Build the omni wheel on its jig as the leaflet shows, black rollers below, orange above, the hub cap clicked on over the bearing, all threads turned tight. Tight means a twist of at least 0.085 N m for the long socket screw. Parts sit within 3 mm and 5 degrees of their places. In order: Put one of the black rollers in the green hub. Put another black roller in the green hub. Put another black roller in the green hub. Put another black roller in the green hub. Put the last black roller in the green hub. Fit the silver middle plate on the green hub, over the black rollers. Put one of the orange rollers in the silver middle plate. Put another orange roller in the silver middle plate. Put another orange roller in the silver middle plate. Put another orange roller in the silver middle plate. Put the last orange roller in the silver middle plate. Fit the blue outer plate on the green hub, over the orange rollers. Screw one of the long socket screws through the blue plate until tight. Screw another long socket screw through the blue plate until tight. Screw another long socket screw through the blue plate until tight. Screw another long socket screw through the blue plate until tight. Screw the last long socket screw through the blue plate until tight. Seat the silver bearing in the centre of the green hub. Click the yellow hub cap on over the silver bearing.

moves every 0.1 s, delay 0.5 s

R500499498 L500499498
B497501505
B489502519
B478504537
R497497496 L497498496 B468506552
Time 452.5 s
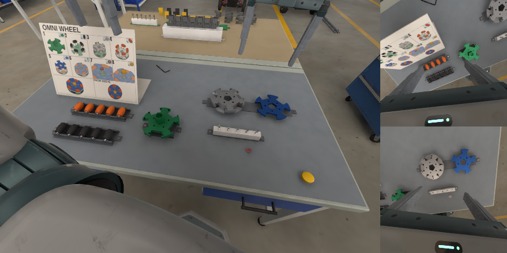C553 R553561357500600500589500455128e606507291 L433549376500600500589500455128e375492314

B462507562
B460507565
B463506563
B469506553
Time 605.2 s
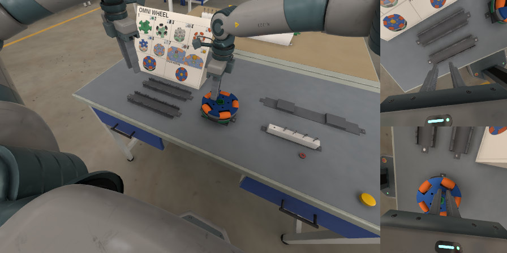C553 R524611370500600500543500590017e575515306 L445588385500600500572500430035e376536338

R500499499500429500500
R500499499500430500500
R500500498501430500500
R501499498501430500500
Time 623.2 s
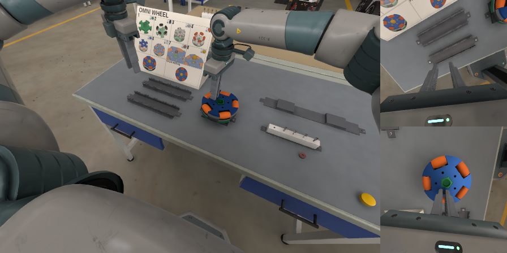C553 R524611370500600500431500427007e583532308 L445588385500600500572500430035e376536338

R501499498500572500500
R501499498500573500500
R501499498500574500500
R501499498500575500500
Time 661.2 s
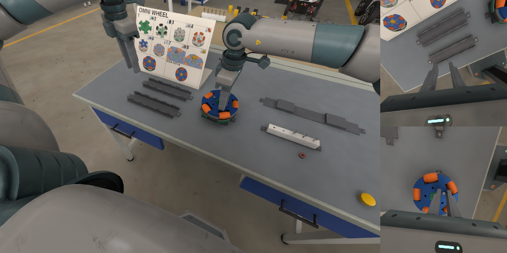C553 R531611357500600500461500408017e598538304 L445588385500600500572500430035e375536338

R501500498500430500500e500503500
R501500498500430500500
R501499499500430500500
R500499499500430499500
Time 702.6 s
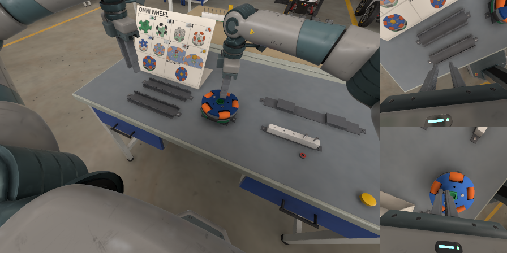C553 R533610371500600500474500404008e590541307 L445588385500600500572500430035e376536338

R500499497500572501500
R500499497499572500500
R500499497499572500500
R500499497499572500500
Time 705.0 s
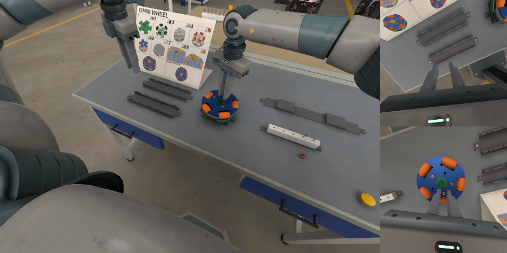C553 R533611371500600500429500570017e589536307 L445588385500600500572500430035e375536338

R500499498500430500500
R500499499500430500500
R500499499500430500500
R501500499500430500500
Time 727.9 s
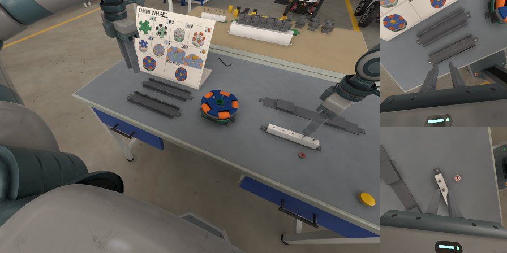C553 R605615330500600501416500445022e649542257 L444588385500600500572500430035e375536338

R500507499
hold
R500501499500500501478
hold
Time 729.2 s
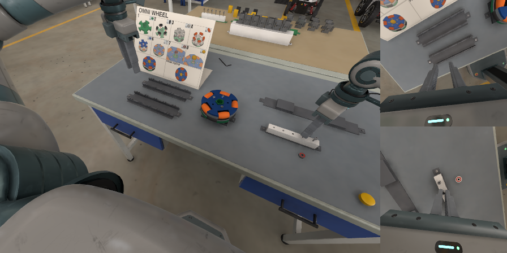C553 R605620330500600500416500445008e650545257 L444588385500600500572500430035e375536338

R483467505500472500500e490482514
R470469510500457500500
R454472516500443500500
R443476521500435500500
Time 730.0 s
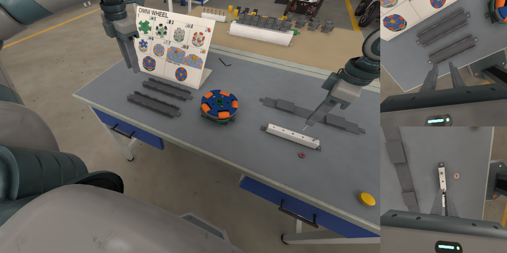C553 R598603332500600500442500419008e647537260 L444588385500600500572500430035e375536338

R430490525501431500500
R431493525501431500500
R431495525500430501500
R431498525500430501500
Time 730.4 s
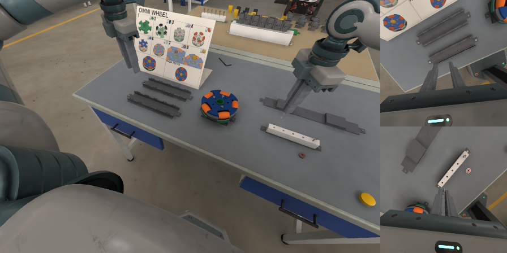C553 R577596340500600499517499402008e636534275 L444588385500600500572500430035e375536338

R433503524501430500500
R438507522502432500500
R449512518502439500500
R462515513501448501500
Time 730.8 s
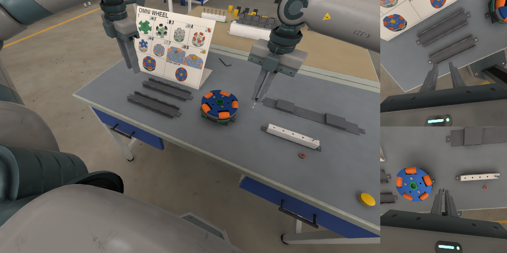C553 R553593349500600500584500446008e619533291 L444588385500600500572500430035e375536338

R477515508501464501500
R488511503501479501500
R496506501
R499502499
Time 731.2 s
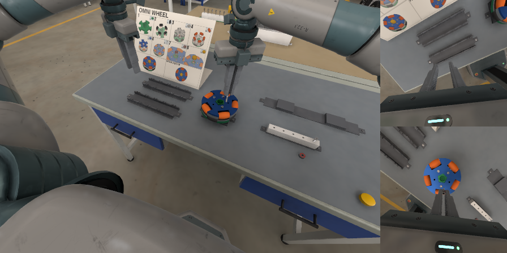C553 R531595358500600499597500524008e599536303 L445588385500600500572500430035e375536338

hold
hold
R500499498500493499500
R500500498500488499500
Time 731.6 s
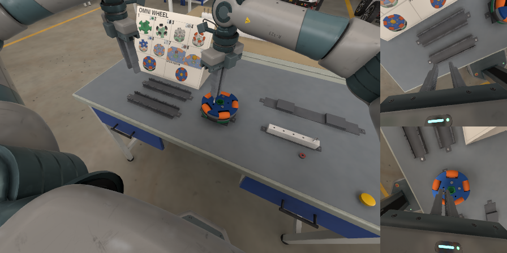C553 R523599361499600500579501561008e589540307 L445588385500600500572500430035e376536338

R500501498500488499500
R501502499500493500500
R501504499
R501505499
R501505498
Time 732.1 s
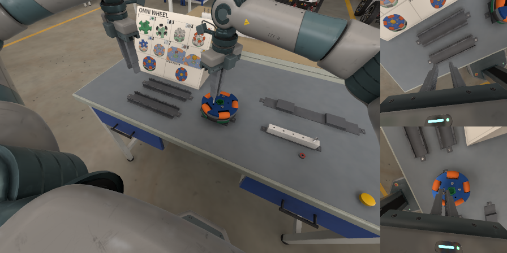C553 R522600361499600500578500563008e589540308 L445588385500600500572500430035e375536338

R500504498
hold
hold
hold
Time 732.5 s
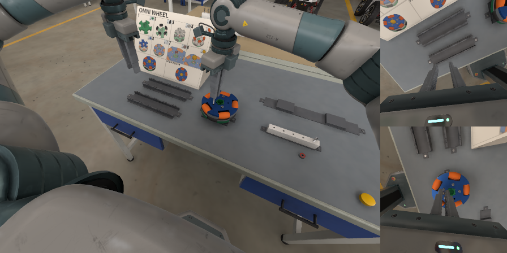C553 R522601361500600500571500571008e589541308 L445588385500600500572500430035e375536338

R500501499
R501503499
R501508499
R501512498
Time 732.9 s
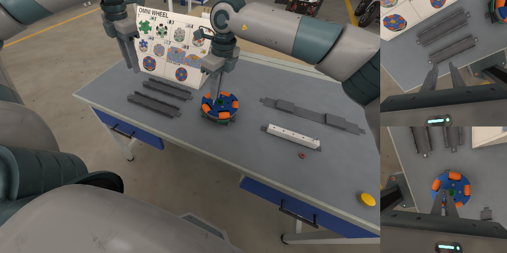C553 R522603361500600500571500571008e589542308 L445588385500600500572500430035e375536338

R500515498
R500515499
R500512499
R500508499500504500500
R501504498500524500500
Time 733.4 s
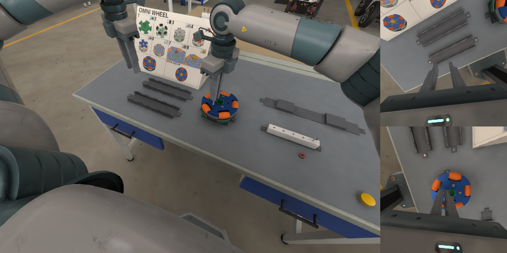C553 R522604361500600500571500571008e589543308 L445588385500600500572500430035e375536338

R500501498500546500500
R500500498501564500500
R500499498500570500500
R500499498500572500500
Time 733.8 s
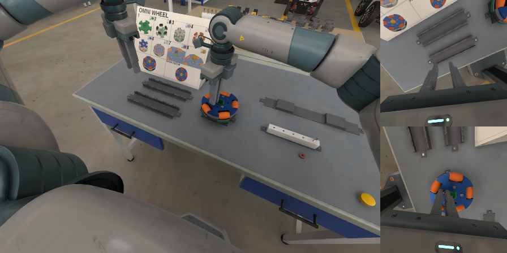C553 R522609361500600500571500571008e589546308 L445588385500600500572500430035e375536338

R500499498500572501500
R500499498500572501500
R500499498500572501500
R500499498500572500500e498495500
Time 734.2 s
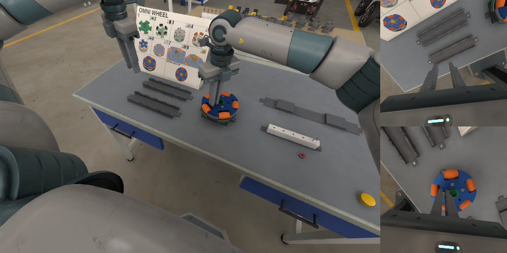C553 R522610361500600500594500535008e589546308 L445588385500600500572500430035e375536338

R500499498500572500500
R500499498500572500500
R500499498500572500500
R500499498500572500500
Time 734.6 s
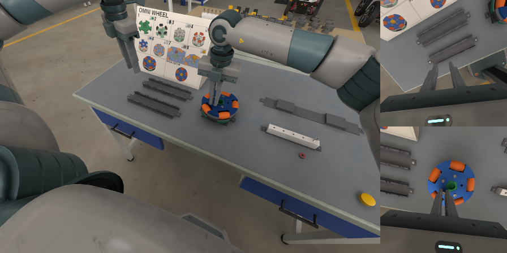C553 R522610361500600500588500453008e589546308 L445588385500600500572500430035e375536338

R500499498501572500500
R500499498501572500500
R500499498501572500500
R500499498500573501500
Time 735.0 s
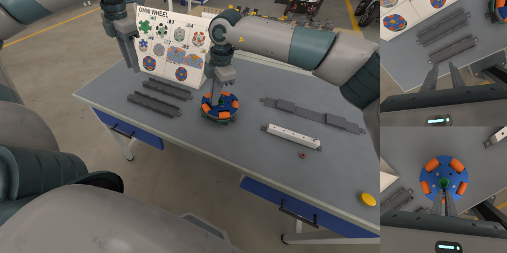C553 R522610361500600500522500403008e589543308 L445588385500600500572500430035e375536338

R500499498500573501500
R500499498500572501500
R500499498500572500500
R500499498500572500500
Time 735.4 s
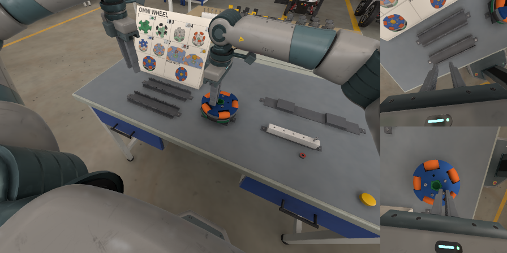C553 R522610361500600500441500419008e589542308 L445588385500600500572500430035e375536338

R500499498500572500500
R500499498500572500500
R500499498500572500500
R500499498500572500500
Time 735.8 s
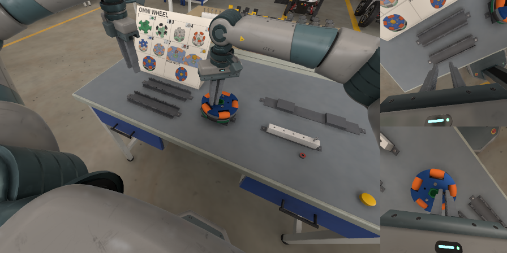C553 R522610361500600500400500491008e589541308 L445588385500600500572500430035e375536338

R500499498500572500500
R500499498500572500500
R500499498500556500500e495487500
R500499498500532500510
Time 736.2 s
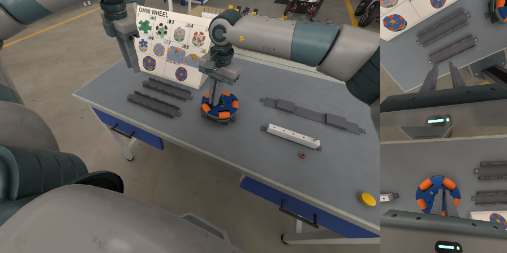C553 R522610361500600500428500569008e589539308 L445588385500600500572500430035e375536338

R500499498500496500509e497489499
R501498499500464500500e499500500
R501498499500443500500
R501499499500433500500
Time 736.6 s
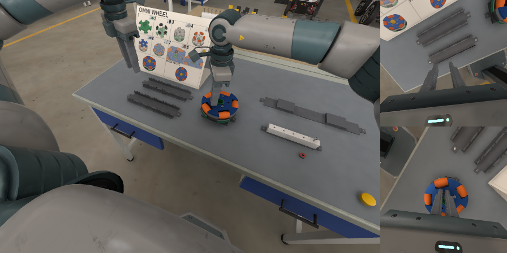C553 R522610361500600500505500600008e589537307 L445588385500600500572500430035e375536338

R501499499500431500500
R501499499500430500500
R500499499500430500500
R500499499500429500500
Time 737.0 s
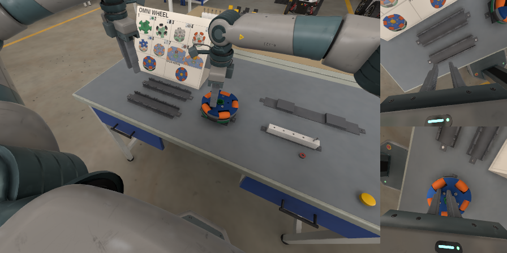C553 R522610361500600500517500599017e588534307 L445588385500600500572500430035e376536338

R500499499500429500500
R501499499500430501500
R501499498500430501500
R501499499500430500500
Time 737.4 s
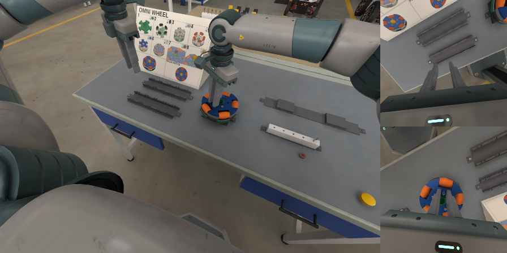C553 R522610361500600500441500581017e588537307 L445588385500600500572500430035e375536338

R500499498501430500500
R500500499500430500500
R500500498500430500500
R500499499500430500500
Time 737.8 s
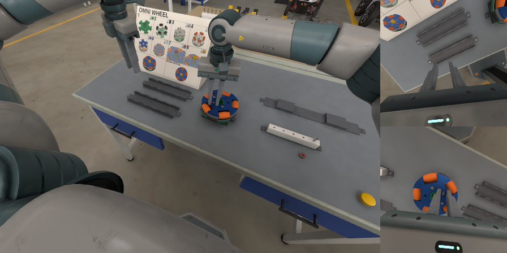C553 R522610361500600500401500510017e589539308 L445588385500600500572500430035e375536338

R500499499500429500500
R501499499500429500500
R501499498500430500500
R501499498500430500500
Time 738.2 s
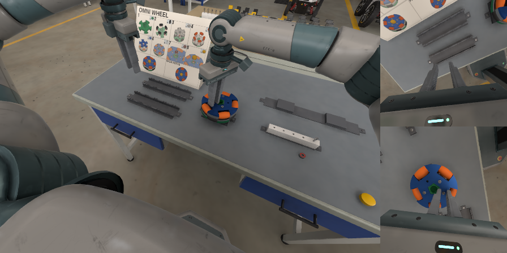C553 R522610361500600500425500434017e589541308 L445588385500600500572500430035e375536338

R500499498500430500500
R500499499500430500500
R500499499500430500500
R500499499500430500500
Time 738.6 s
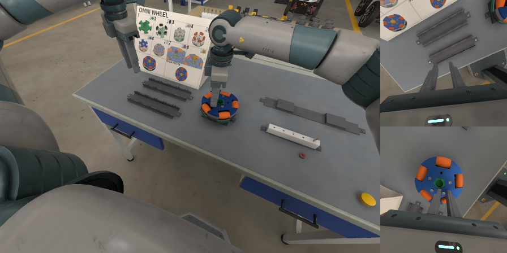C553 R522610361500600500499500400017e589542308 L445588385500600500572500430035e375536338

R500499499500430500500
R500499499500430500500
R501499499500430500500
R501499498501430500500
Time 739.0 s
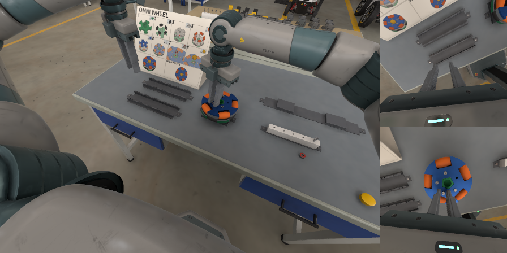C553 R522610361500600500573500431017e590544308 L445588385500600500572500430035e375536338

R501499498501444500500
R501499498501465499483
hold
hold
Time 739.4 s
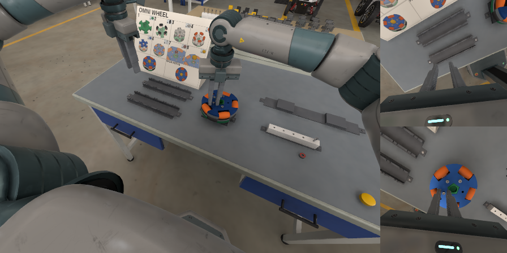C553 R522610361499600500600501507017e589545308 L445588385500600500572500430035e375536338

R500499499500500500500
hold
hold
R500499499500505500500
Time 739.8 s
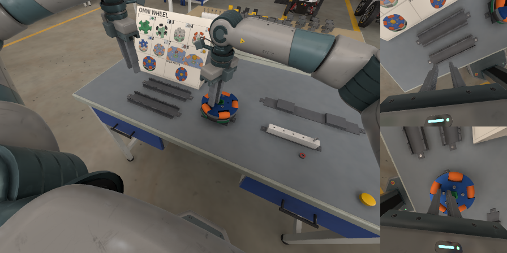C553 R522610361500600500573500569009e590545308 L445588385500600500572500430035e375536338

R500499499500524500500
R500499498500547500500
R500499499500564500500
R500499499500570501500
R500499499500571501500
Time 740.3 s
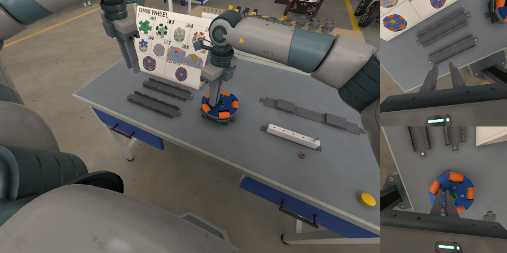C553 R522610361500600500570500571009e589545308 L445588385500600500572500430035e375536338

R500499499501572500500
R500499499500572500500
R500499499500572500500
R500499499501572501500
